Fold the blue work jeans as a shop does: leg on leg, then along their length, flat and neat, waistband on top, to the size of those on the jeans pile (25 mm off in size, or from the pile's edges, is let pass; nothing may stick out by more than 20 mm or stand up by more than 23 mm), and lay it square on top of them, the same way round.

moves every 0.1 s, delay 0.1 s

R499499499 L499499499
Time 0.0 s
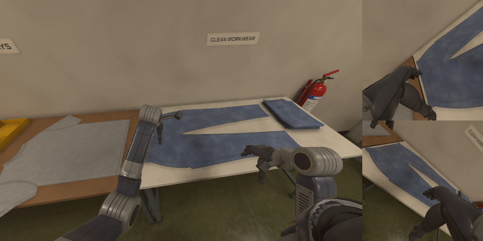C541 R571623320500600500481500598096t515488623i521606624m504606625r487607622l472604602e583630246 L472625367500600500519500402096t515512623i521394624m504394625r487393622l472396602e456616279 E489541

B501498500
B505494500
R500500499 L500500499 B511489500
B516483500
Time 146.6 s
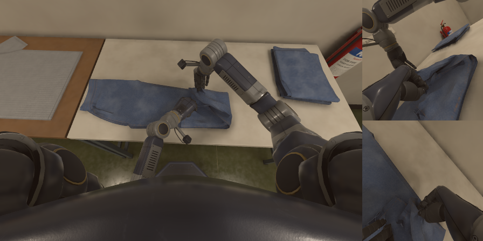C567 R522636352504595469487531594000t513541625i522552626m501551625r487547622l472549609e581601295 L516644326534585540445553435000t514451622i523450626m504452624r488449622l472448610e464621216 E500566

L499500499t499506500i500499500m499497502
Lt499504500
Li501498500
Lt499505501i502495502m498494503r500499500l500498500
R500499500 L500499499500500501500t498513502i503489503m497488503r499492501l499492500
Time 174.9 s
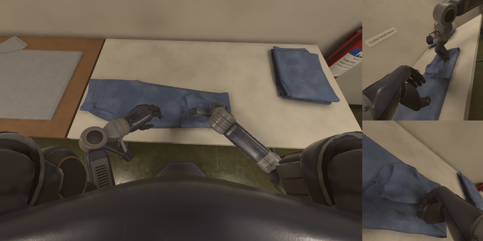C567 R538651320500600500527500596001t515540625i521555626m504556626r487554621l472556610e590619246 L473630305529591530435542436035t515479624i521428625m504428625r488428622l473426609e460616205 E500566

Rt500507500i500493499m500494500r500495500l501494500
Ri500493498m500494499r500495500l501494500
R500500499t500505499m500494499
Rt502518494i498488496m500495498
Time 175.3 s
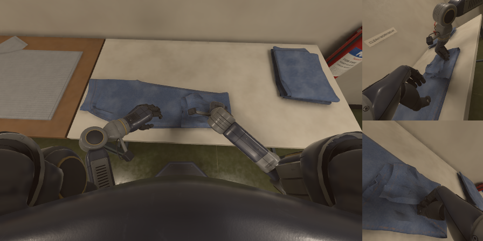C567 R537651321500600500527500596000t515542626i522551626m504549626r487548622l473549610e589619246 L473630305529591530435542436035t515479624i521428625m504428625r488428622l473426609e460616205 E500566

Rt504532486i497482492m500492496
R500500500499500500500t505541477i497476488m501490493
Rm501490494
Rt506536479
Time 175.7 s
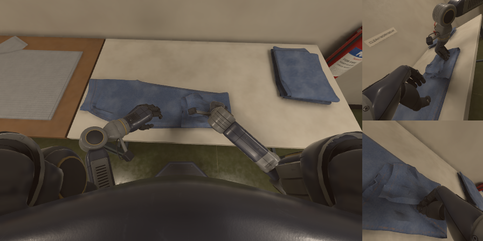C567 R538652321500600499527500596000t513550623i522551626m502548625r487547621l473549610e589619246 L473630305529591530435542436035t515479624i521428625m504428625r488428622l473426609e460616206 E500566

Rt507532481i496477488
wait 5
Ri496478489
hold
hold
Rt507532481m503490495
hold
R500499499
R500497498501499500500
R499494497
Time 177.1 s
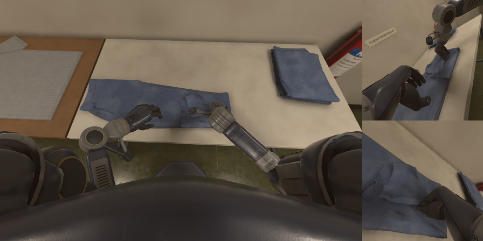C567 R538651320500600500526500597000t513552623i522549625m502548625r487547621l473549610e590619246 L473630305530591530435542436035t515479624i521428625m504428625r488428622l473426609e460616205 E500566

R499491496500498500500
R499488495500496500500
R500488495501496500500
R500490494502496500500
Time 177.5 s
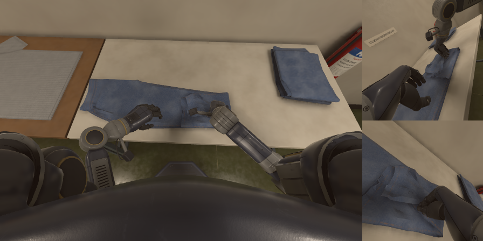C567 R537647319500600500522499598000t513552623i522549625m502548625r487547621l473549610e591618246 L473630305530591530435542436035t515479624i521428625m504428625r488428622l473426609e460617205 E500566

R500491493503496500500
R500492493504496500500t502492502i499501500m502502500r500504500l500504500
R500493493504496499500t501491501i500501500
R499494493504496499500i500501500
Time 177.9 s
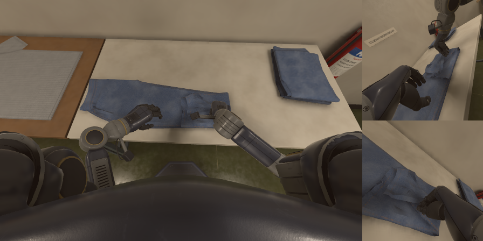C567 R537643317500600505516495599000t513550623i522551626m503549625r487549621l473550610e596615246 L473630305530591530435542436035t515479624i521428625m504428625r488428622l473426609e460617206 E500566

R500495494504496500500t500496499i500498499m500501500
R500496494504496500500
R500497494504496499500t499498500i500498500
R500498495503497499500t499498500
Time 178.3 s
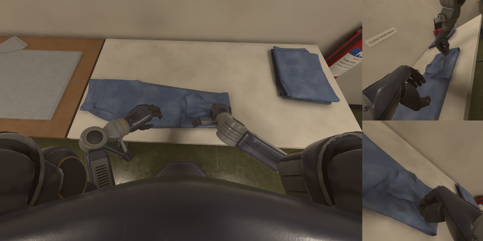C567 R537642315501599512510488599000t514548621i523551626m503548624r487551621l473553610e601611245 L473630305530591530435542436035t515479624i521428625m504428625r488428622l473426609e459617206 E500566

R500499496502498500500i501499500m499502501
Re506494503
Rt499497500
hold
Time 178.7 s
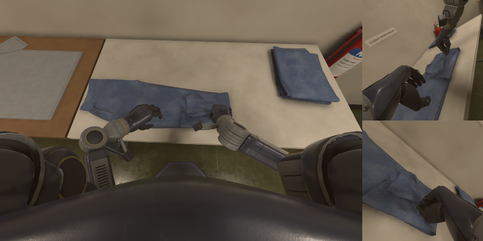C567 R537641313501599514507486599000t514548621i524551626m503548624r487551621l473553610e605608245 L473630305529591530435542436035t515479624i521428625m504428625r488428622l473426609e459617206 E500566

Rm500503502
Rt498498500
R499501499t498497500i500501500m499503501l499501500
R498503499498502500500t498491501i501505501m498507501r500506501l499505500
R498505499497505500500t498482502i501514502m499514501r501508500l498512500
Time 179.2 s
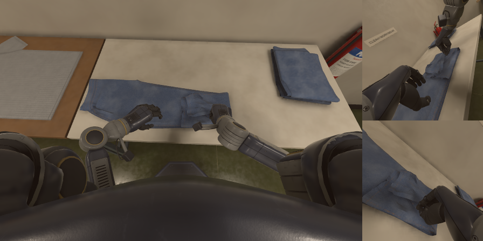C567 R537642313501599513508487599000t513545621i524552626m502552626r487552622l472554610e604608245 L473630305529591530435542436035t515479624i521428625m504428625r488428622l473426609e459616206 E500566

R497506499497505500500t499479502i501517502m500516501r501513500l500514500
R497506499496505501500i500514501m501511501r500508500l500510500
R498506499496505501500t501492501i499508500m501507500r500509500l501508500
R498505499497505500500t502498501i498502499r500506500
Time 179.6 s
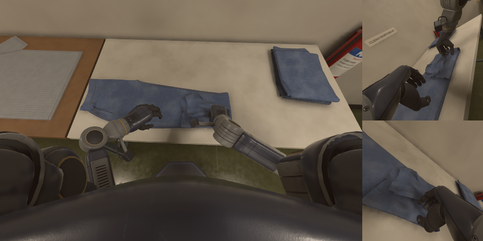C567 R536645313501600507517493598028t512524623i525569628m502567627r487564622l472568610e599613246 L473630305529591530435542436035t515479624i521428625m504428625r488428622l473426609e460616205 E500566

R498504499497505500500i497500498m501502499
R499503500496505501500
R500503500496505501500t501501500
R499503500497504500500
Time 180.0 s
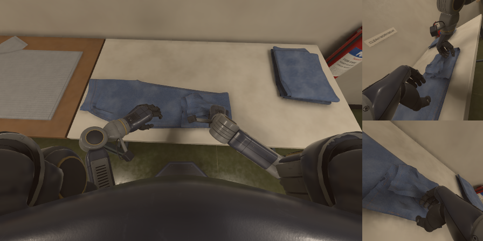C567 R536647313500600502523498597029t513524624i522569626m503569626r488568622l472570610e595615246 L473630305529591530435542436035t515479624i521428625m504428625r488428622l473426609e460616205 E500566

R499502501t501501501m500499500
R500501502t501501501i499499500m501499500
R501500504
R502500506
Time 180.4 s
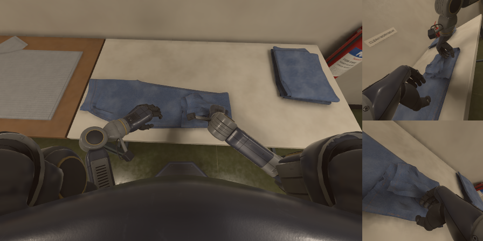C567 R536648314500600500526500597028t514525624i521568626m504568626r488568622l472570610e592617246 L473630305529591530435542436035t515479624i521428625m504428625r488428622l473426609e460616205 E500566

R502501508
R501501509
R501500508
R501500507
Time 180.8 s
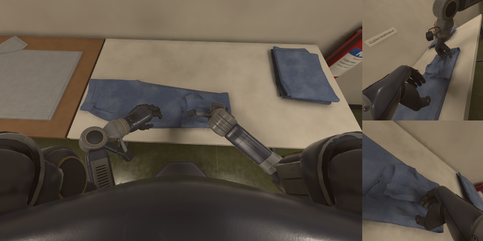C567 R537648318500600500526500597027t515526624i521568626m504568626r488568622l472570610e591618246 L473630305529591530435542436035t515479624i521428625m504428625r488428622l473426609e460616205 E500566

R501500506
R501501504
R501502503
R500502502
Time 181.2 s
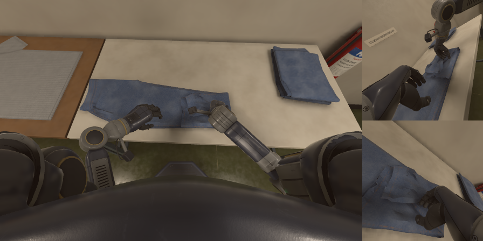C567 R537649320500600500526500597027t515526624i521568626m504568626r488568622l472570610e589619246 L473630305529591530435542436035t515479624i521428625m504428625r488428622l473426609e460616205 E500566

R500503501
R501503501
R501504501
R500505500
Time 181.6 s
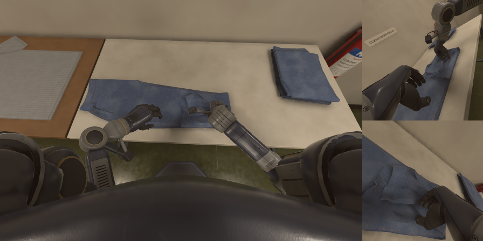C567 R538650321500600500526500597027t515526624i521568626m504568626r488568622l472570610e589619246 L473630305529591530435542436035t515479624i521428625m504428625r488428622l473426609e460616205 E500566

R500505500
R500504500
hold
hold
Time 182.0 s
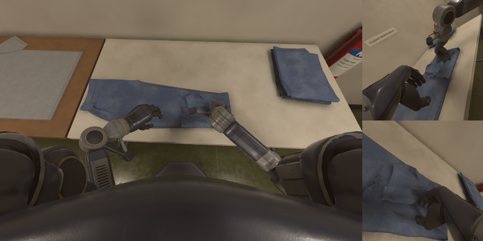C567 R538652322500600500526500597027t515526624i521567626m504567625r488568622l472570610e590619246 L473630305529591530435542436035t515479624i521428625m504428625r488428622l473426609e460616206 E500566

hold
hold
Rm499501500
R500501499
Ri501501499
Rm500502500
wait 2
Rt500502500i500502501m500500501r500498500l500498500
Rt500505500i500498501m500496501r500495500l500495500
R499501498t500505500
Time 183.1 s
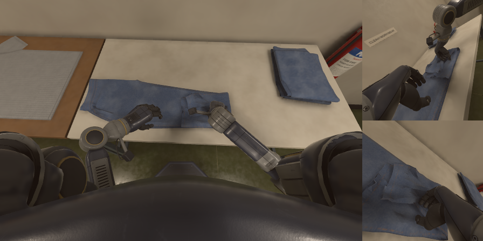C567 R538652322500600500526500597027t515526624i521568625m504568625r488568622l472570610e590619246 L473630305530591530435542436035t515479624i521428625m504428625r488428622l473426609e460616206 E500566

Rt500505500i500496500m500495500r500495500l500494499
R499500497t500505500i500495500m500494500r500495500l500494499
Rt500505500i500494500m500494500r500495500l500494500
R499501496t500505500i500495500m500494500r500495500l500495500
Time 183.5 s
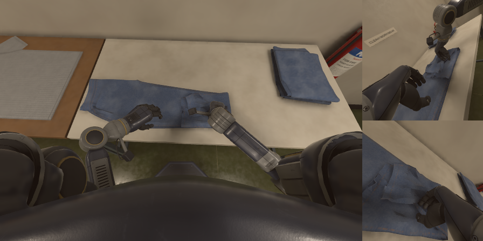C567 R538652321500600501526499597018t515531625i521565625m504563626r488562622l472563609e590619246 L473630305529591530435542436035t515479624i521428625m504428625r488428622l473426609e460616205 E500566

Rt500505500i500494500m500494500r500495500l500495500
R498501497t500505500i500494500m500493500r500495500l500495500
R498501497t500506499i500493499m500493499r500495500l501495500
Rt500506500i500493500m500492499r500495500l501495500
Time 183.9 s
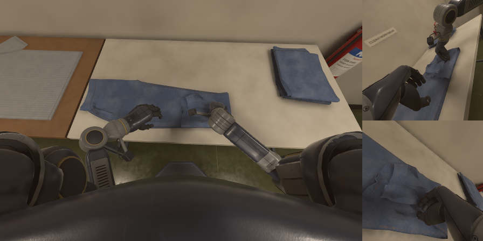C567 R537652320501600501526499597007t515536625i521559626m504557626r488556622l472557609e591618246 L473630305529591530435542436035t515479624i521428625m504428625r488428622l473426609e460616206 E500566

Rt500506500i500493500m500493499r500495500l500495500
Rt500505500i500493499m500493499r500495500l500495500
Rt500507499i500491498r500496500
Rt500507498i499493498m501497499
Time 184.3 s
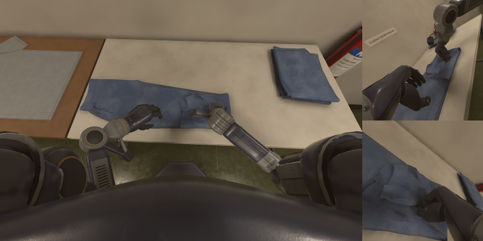C567 R537652320500600501526499597000t515539626i522554627m503551626r488550622l472551609e591618246 L473630305529591530435542436035t515479624i521428625m504428625r488428622l473426609e460616205 E500566

Rt502522492i498486495m501494497
R499500498t504535483i497480491m501490494
Rt505542477i497476488m501488493
hold
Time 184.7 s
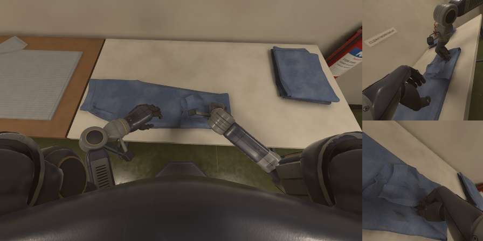C567 R537652320500600501526499597000t515541625i522552626m503549626r488547622l472549609e591618246 L473630305529591530435542436035t515479624i521428625m504428625r488428622l473426609e460616205 E500566

Rt505539478
hold
hold
hold
R500497499
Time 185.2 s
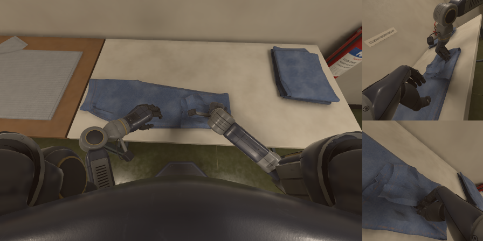C567 R537652320500600500526500597000t516543625i522552626m507549626r488547622l472549609e591618246 L473630305529591530435542436035t515479624i521428625m504428625r488428622l473426609e460616206 E500566

R500494498500499500500
R500489497500498500500
R501486496500497500500
R501486494500496501500
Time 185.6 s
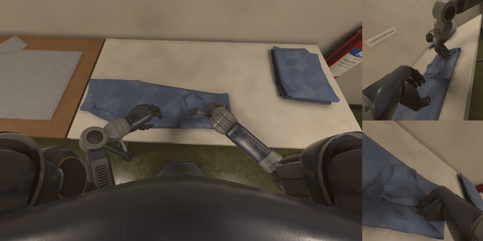C567 R537648319500600500524500597000t516543625i522552626m507550626r488547622l472549609e591618246 L473630305529591530435542436035t515479624i521428625m504428625r488428622l473426609e460616205 E500566

R500488493500496500500
R500489492500495500500
R500490491500494500500
R500493490500494500500
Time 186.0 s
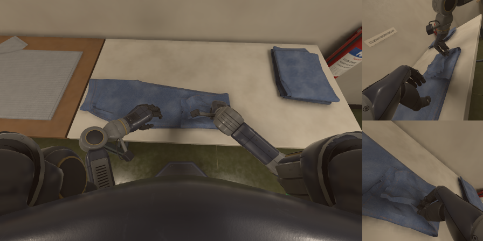C567 R538643316500600500516500599000t516543625i522552626m507550626r488547622l472549609e595615246 L473630305530591530435542436035t515479624i521428625m504428625r488428622l473426609e460616205 E500566

R499495490500495500500
R499496492500496500500
R500498494499497500500
R500499496
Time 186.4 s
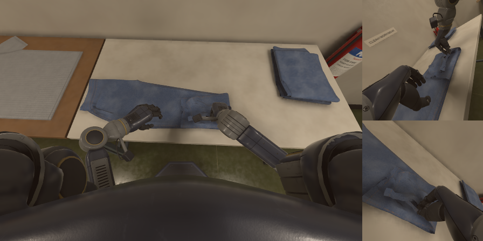C567 R537641313500600500510500600000t516543625i522552626m507550626r488547622l472549609e598613246 L473630305529591530435542436035t515479624i521428625m504428625r488428622l473426609e459616206 E500566

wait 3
R499500499
hold
R500499498
R500498495501498500500
R500496492501496500500
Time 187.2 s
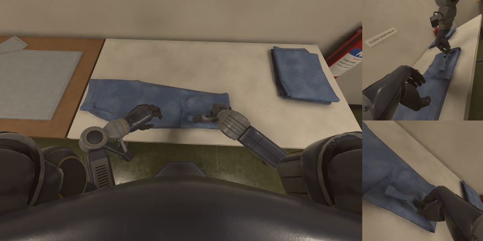C567 R538641312500600499509501600000t516543625i522552626m507550626r488547622l472549609e599613245 L473630305529591530435542436035t515479624i521428625m504428625r488428622l473426609e460616205 E500566

R501494489500495500500
R501494488500494500500
R501494487500494500500
R500494488500495500500
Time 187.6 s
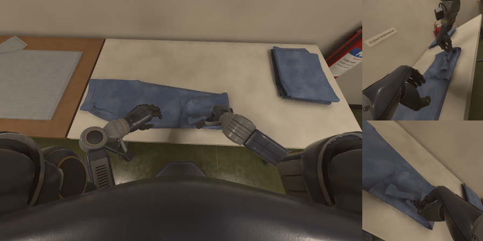C567 R538640308500600500502500600000t516543625i522552626m507550626r488547622l472549609e604608244 L473630305529591530435542436035t515479624i521428625m504428625r488428622l473426609e459616205 E500566

R500495491500496500500
R500497494500497500500e509491502
hold
hold
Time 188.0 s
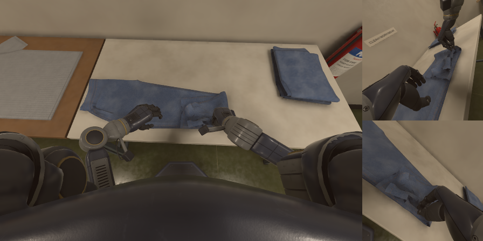C567 R538638305500600500495500600000t516543625i522551626m507551626r488547622l472549609e609604243 L473630305529591530435542436035t515479624i521428625m504428625r488428622l473426609e459616206 E500566

hold
hold
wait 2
R499501500 L502500499500501499500
R499502501 L506501500500502499500
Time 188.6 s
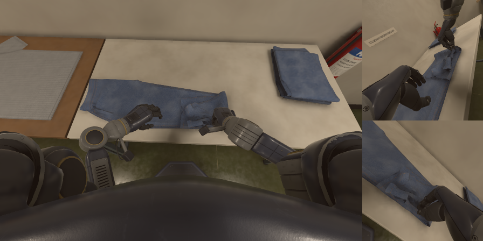C567 R538638305500600500495500600000t516543625i522551626m507551626r488547622l472549609e609604244 L473630305530591529435542436035t515479624i521428625m504428625r488428622l473426609e459616206 E500566

R499505502 L511502501500504500500
R499507503 L516502501500505501500
R499508503 L519503501500506501500
R499508503 L520504501500507500500
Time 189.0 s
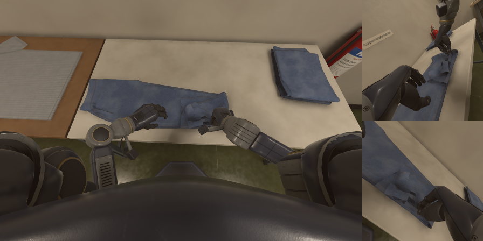C567 R538641306500600500495500600000t516543625i522551626m507551626r488547622l472549609e609604244 L481631306531591527430541441035t515479624i521428625m504428625r488428622l473426609e456618207 E500566

R499509503 L520504502500507500500
R498510503 L520504502499506501500
R498509502 L520504501499506501500
R499509502 L520505501499506501500
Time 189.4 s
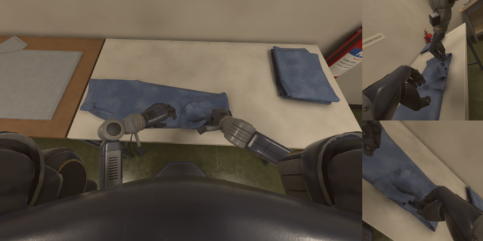C567 R538645308500600500495500600000t516543625i522551626m507550626r488547622l472549609e608604244 L489633306533592523425540447035t515479624i521428625m504428625r488428622l473426609e454620211 E500566

R499509501 L519505501500505501500
R499508500i497477489 L517505501500505501500
R499506500 L512503501
R499504500 L507502500500502500500
